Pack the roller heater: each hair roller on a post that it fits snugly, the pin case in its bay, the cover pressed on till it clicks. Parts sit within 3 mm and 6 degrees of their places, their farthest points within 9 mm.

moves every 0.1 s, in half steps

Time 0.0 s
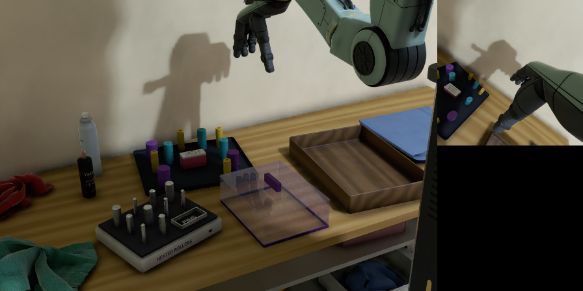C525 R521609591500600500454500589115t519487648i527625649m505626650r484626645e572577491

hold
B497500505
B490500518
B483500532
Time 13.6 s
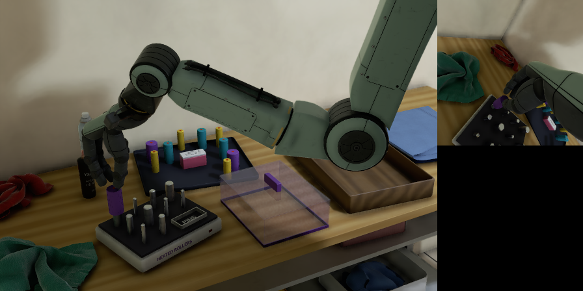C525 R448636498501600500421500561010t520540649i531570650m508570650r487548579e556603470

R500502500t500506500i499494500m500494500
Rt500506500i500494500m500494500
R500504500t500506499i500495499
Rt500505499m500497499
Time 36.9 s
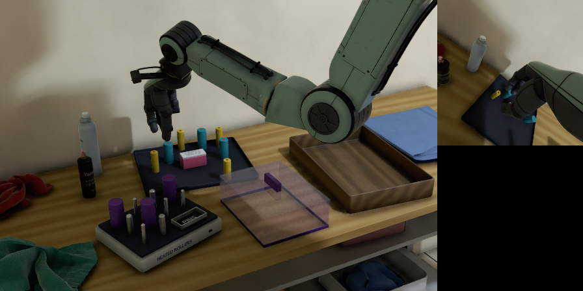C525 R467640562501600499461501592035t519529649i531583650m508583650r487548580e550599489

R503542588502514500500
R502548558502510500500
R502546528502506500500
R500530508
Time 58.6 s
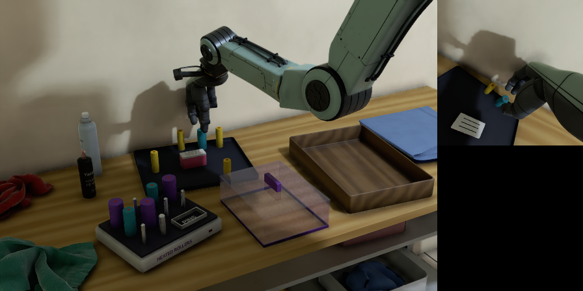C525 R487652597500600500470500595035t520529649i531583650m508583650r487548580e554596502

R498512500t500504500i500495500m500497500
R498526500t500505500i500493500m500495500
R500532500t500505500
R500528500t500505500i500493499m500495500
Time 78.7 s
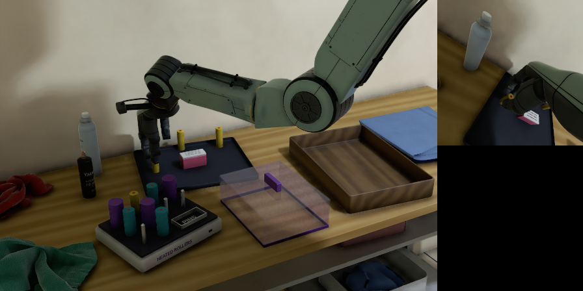C525 R460659567500600500470500595010t520540649i531568650m508571650r487548580e544596492

Rt499500500i500494500m500499500
Rt500504499i499498499m500498499
R500496500t501512496i498496498m500495497r500501497
R500474500t502520494i498495497m499491496r500500496
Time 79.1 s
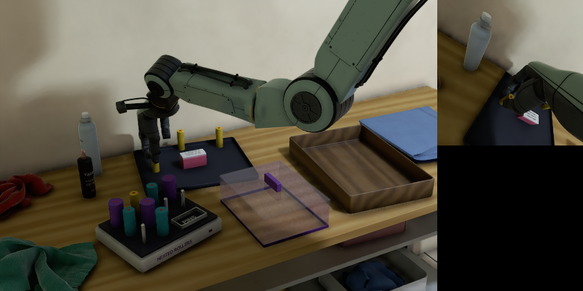C525 R460658567500600500470500595007t520541649i530566650m508570650r487549579e544596492

R500444500t502516495m499493497
R500418496t501514496r500500496
R501404486t501514495i499493497m500492496
R501414456t501516495i498492497m500491496r500500497
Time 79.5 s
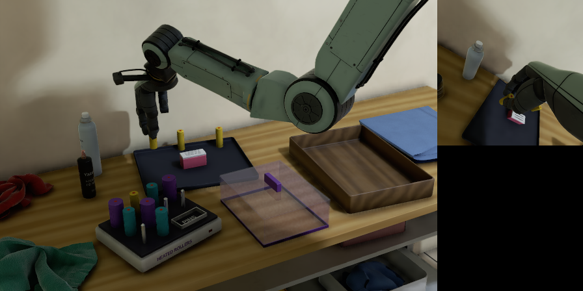C525 R460639565500600500470500595006t520543648i531565650m508570650r487549574e544596491

R501436424t502518494i498492497m500490496r500500497
R502460404i498491497r500501497
R504478394t502519493m500490495r500501497
R505492392r500501497
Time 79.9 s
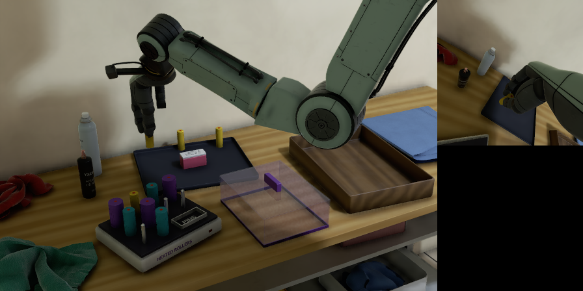C525 R460632547500600500470499595005t520543648i531565650m508570650r487549571e548600483

R503498392
R503502390r500501498
R503502390
R503502390
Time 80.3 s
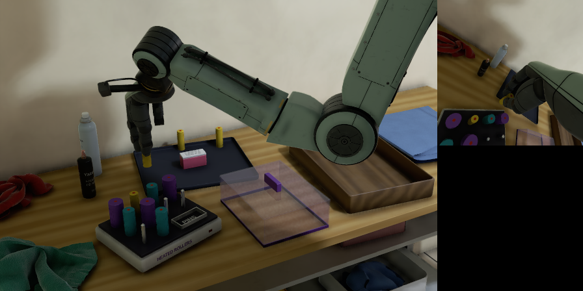C525 R462631520500600501470499595005t520543648i531565650m509570650r487550568e553602474

R503502390r499501499
R505502390
R503502390
R503506390
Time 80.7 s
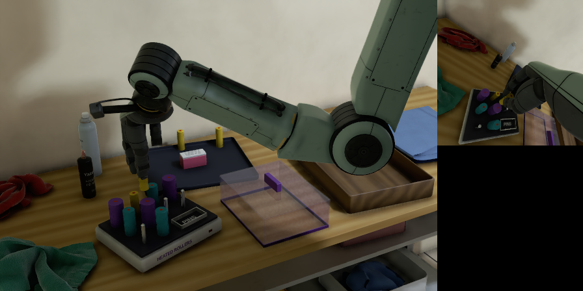C525 R462631499500600501470499595005t520543648i531565650m509570650r486551567e557604467

R502510396
R503516416
R502520442
R502514470
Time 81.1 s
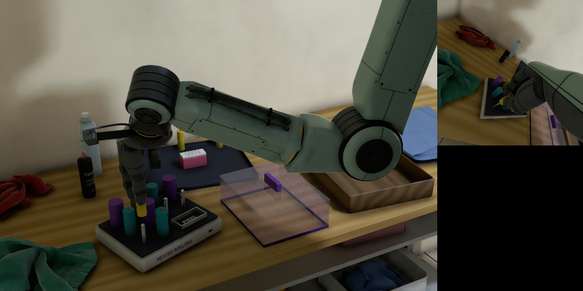C525 R463635480500600501470499595005t520543648i531565650m509570650r486551567e558604463

hold
hold
hold
R498514504
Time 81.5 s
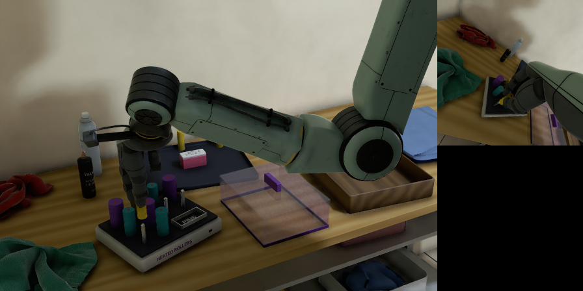C525 R463635480500600500470500595005t520543648i531565650m509570650r486551567e558604463

R496528506
R498530504
R500526502
R502526498
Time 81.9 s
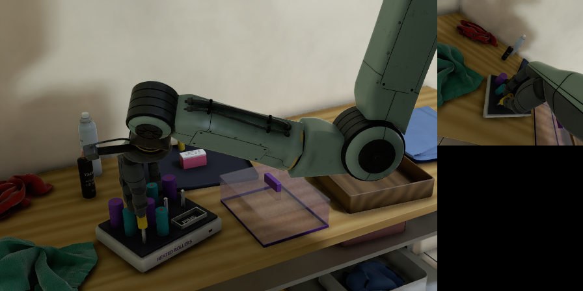C525 R463641481500600500470500595005t520543648i531565650m509570650r486551567e559604463

R502528496
R502522498
hold
hold
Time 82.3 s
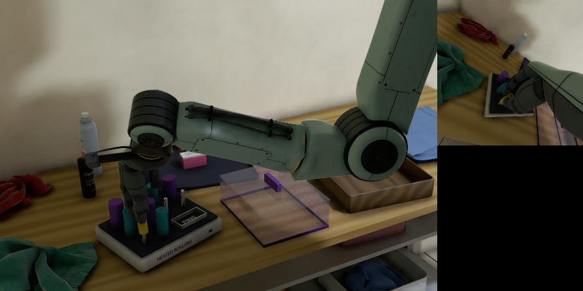C525 R463644481500600500470500595005t520543648i531565650m509570650r486551567e560604463

hold
Rt501513496i498494498m499492497
R500502500t500505499i499498499m500497499
R500500500t500499500i500501500m500501500
R500496500
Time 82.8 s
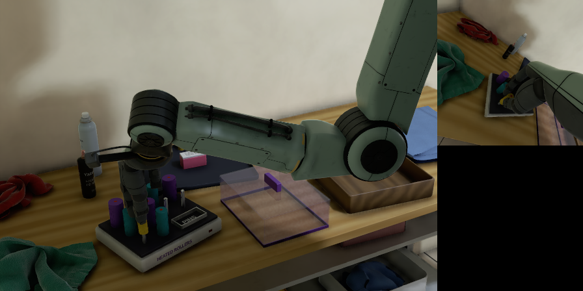C525 R463644481500600500470500595008t520542649i531566650m509571650r486551567e559604463

R500472500i500501500m500501500
R500450500t500500499m500501500
R500460500t500498500i500503500m500502500
Rt500495500i500507500m500504500r500499503
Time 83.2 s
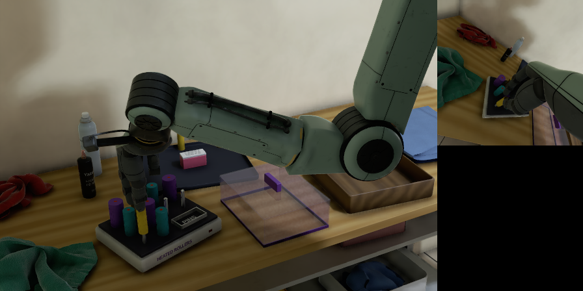C525 R463637481500600500470500595010t520541648i531568650m509573650r486551567e558604463

Ri500508500m500503500r500499506
Rr500499507
Rt500502500i500497500m499497500r501498510
Rt500505500m499495500
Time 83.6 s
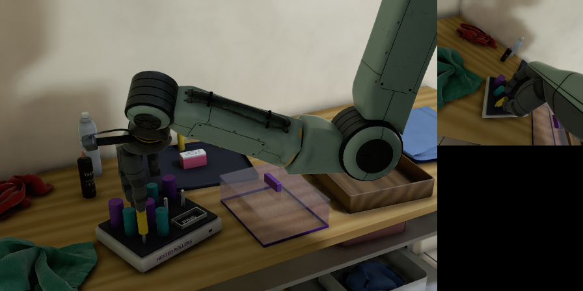C525 R463637481500600500470500595019t520537648i531575650m508575650r486550575e558604463

R498502500i500495500m500495500
R498504500t499504500i500494500m500495500
R500504500t499503500i500495500m500495500
R502504500t500503501i500494500m500495500
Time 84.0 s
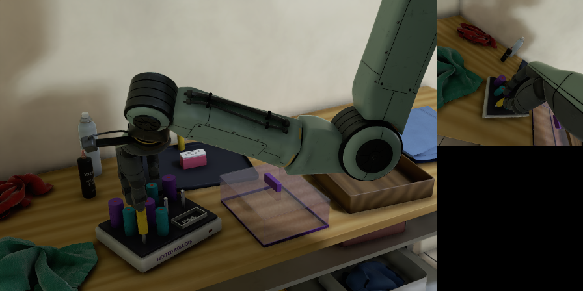C525 R463637481500600500470500595008t520542648i531568650m508570650r487548580e558604463

Rt500503501i500495500m500495500
R500502500t500504500m500495500
R500506500t500506500
R502516502t500504499i499497499m500498499
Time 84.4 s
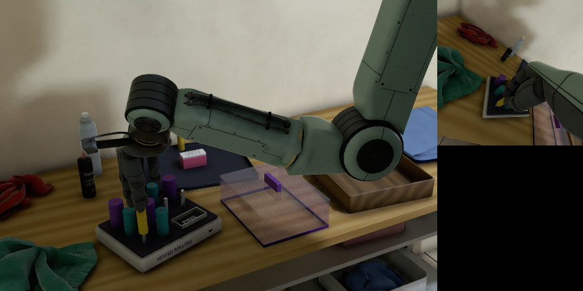C525 R463638481500600500470500595000t519546649i531562650m508563650r487548580e558604463

R504526504t501510497i499495498m500496498r500500497
R506534506t502515494i498493497m500495498r500500496
R506538506t502521492i498491496m499492497
R506542504r500500496
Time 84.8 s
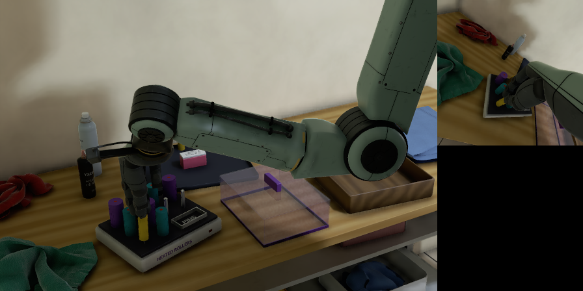C525 R463643482500600500470500595000t520550648i531560649m508559648r487548576e560604463

R504540502i497490497
R504530502r500500497
Rr500501497
Rr500501497
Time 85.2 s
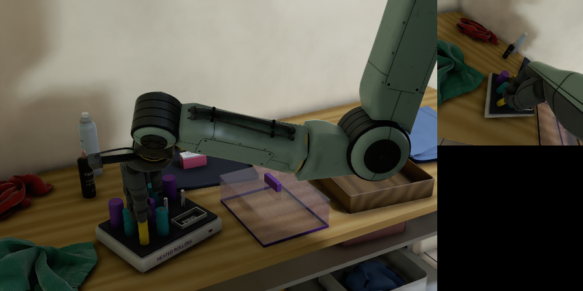C525 R463645481499600500470500595000t520550648i530559650m507557647r487549573e560604464

Rr500501497
R506524504t502518493i498491496m500496498r500500497
R506502506t501510496i500499499m501502500r500500501
R507476514t500494499i501511500m501513502r500499506
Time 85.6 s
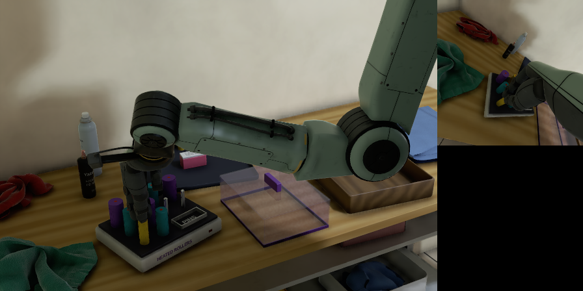C525 R464645482500600499470501595000t520550648i531559650m508559648r487549570e560605464

R515462549t500482501i501515500m500516502r500499510
R527466584i500517500m501519502r500499507
R534482602i500513500m500513501r500500504
R534492606
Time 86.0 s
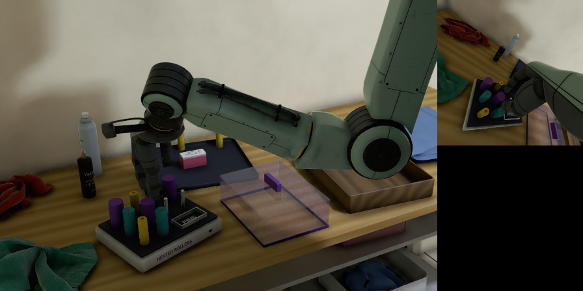C525 R468638498500600499470501595025t520534649i531577650m508578650r487548579e564605467

R532498606r500500501
R532500604
R534500604i500501500
R534500606
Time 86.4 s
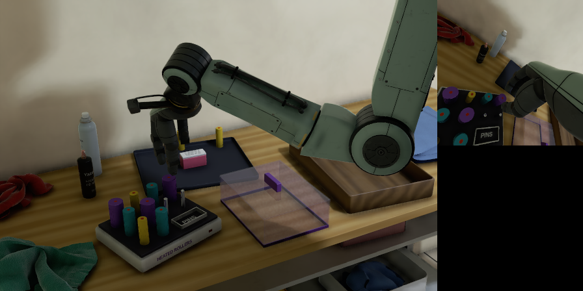C525 R474638518501600499470501595029t520532649i531580650m508581650r487548580e567606470

R534500606
R532502606
R532500606
R532500606
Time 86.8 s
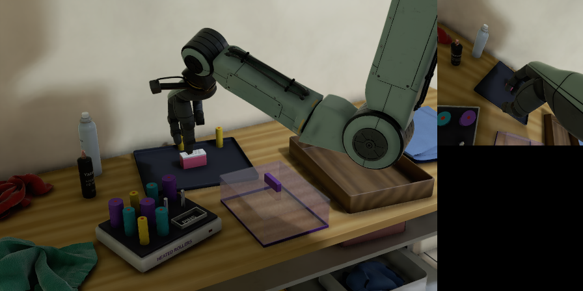C525 R481638541500600499470501595030t520532649i531581650m508581650r487548580e566605475

R532500606
R534502604
R532502606
R532506606
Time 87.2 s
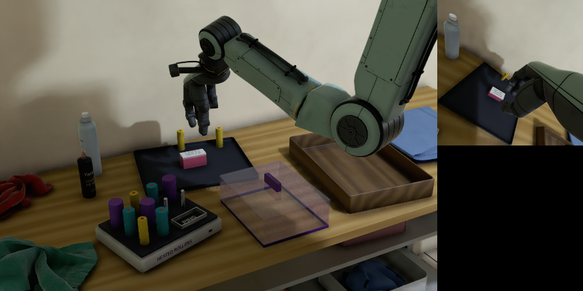C525 R488639564500600499470501595030t520532649i531581650m508581650r487548580e563604484

R532510606
R532516604
R530530600
R527542590
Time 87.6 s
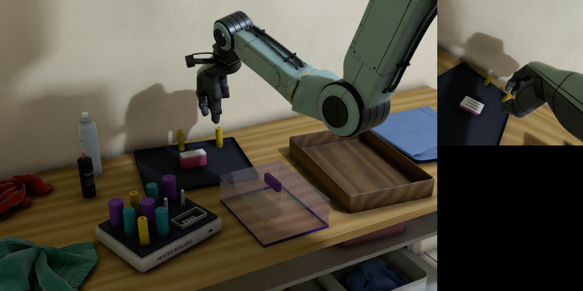C525 R496643590500600499470501595030t520532649i531581650m508581650r487548580e560600496

R518548561
R508548531
R501530510
R500510502
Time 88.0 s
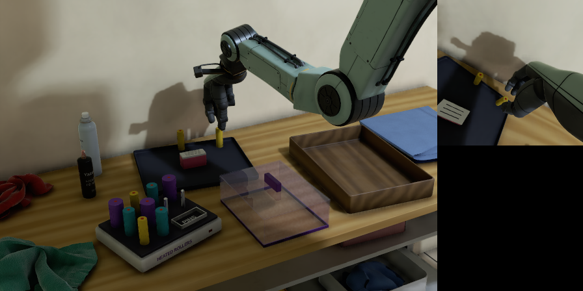C525 R499652599500600499470501595030t520532649i531581650m508581650r487548580e559598501

hold
hold
R498514498t500503500i500499500m500498500
R498528498t500506500i500496500m500495500
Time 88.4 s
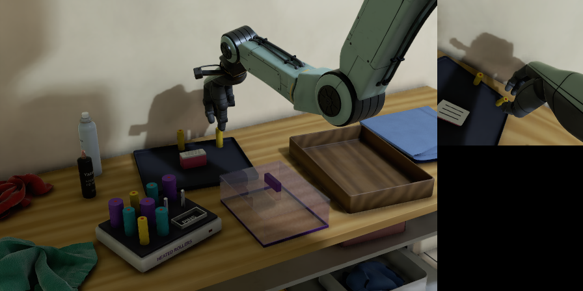C525 R499652599500600500470500595030t520532649i531581650m508581650r487548580e559598500

R498532498
R500526500t500506500i500496500m500495500
R500516500t500505500i500496500m500495500
Rt499505500i500496500m500495500
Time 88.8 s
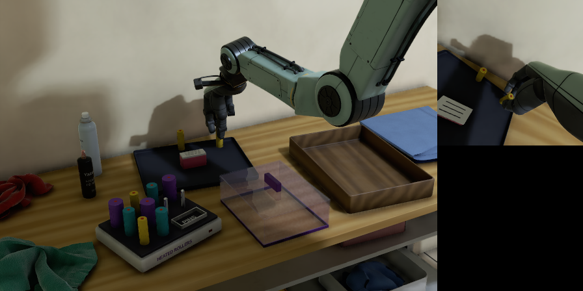C525 R498658599500600500470501595018t520539649i531576650m508575650r487548580e559598500

Rt499505500i500496500m500495500
Rt500501499i500495500m500499500
Rt500500499i500495500
Ri500495500m500500499
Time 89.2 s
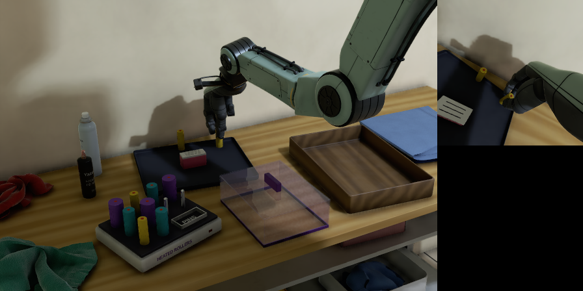C525 R498659599500600500470500595011t520541649i531570650m508573650r487548580e559598500

R500496500i500495500
R500472500i500495500
R500444500i500494500
R500416496t501506499i499498499m500498499r500500499
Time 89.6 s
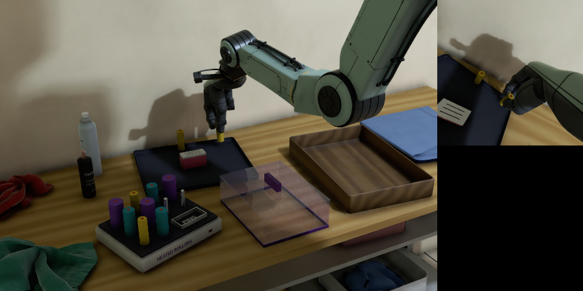C525 R498653599500600500470500595010t519540649i532566651m508572650r487548580e559598500

R497404486t501511497i498497498m500496498r500500497
R487416457t502516495i498496497m500494497r500500496
R478438427t502516495i498493497m499493498
R474462406t502516494i498492496m499492497r500500496
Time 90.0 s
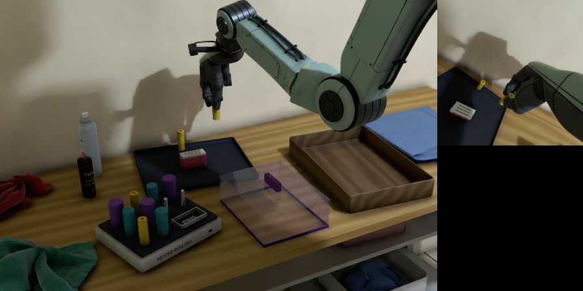C525 R496635590500600500470500595006t519543648i531566650m508572649r487548576e559600496

R470478398t502517494i498491497m499491497
R468490394m500491496r500500497
R468498394t502517494i498491497r500501497
R468502394r500501497
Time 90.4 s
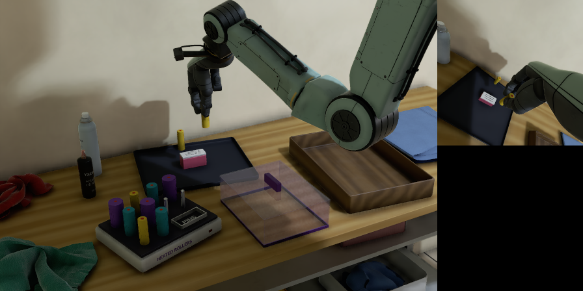C525 R490631568500600501470499595005t520544648i531565650m508571649r487549572e562603484

R468502394
R470502394r500501497
R470502394
R468502394
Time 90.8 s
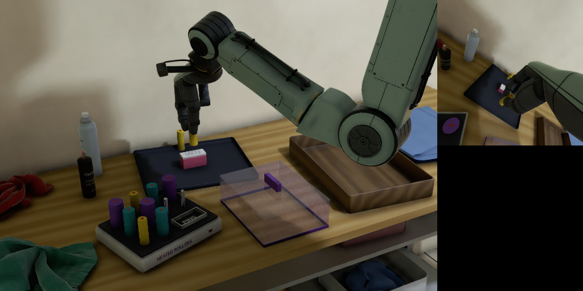C525 R484631545500600501470499596005t520544648i531565650m508571649r487550569e566605476

R468502394r499502499
R468502394
R468502394
R470506394
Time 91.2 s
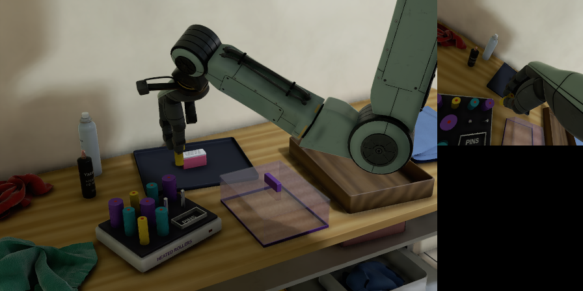C525 R478632524500600501470499596005t520544648i531565650m508571649r486552568e567606470

R472510398
R477516418
R483520445
R490514471
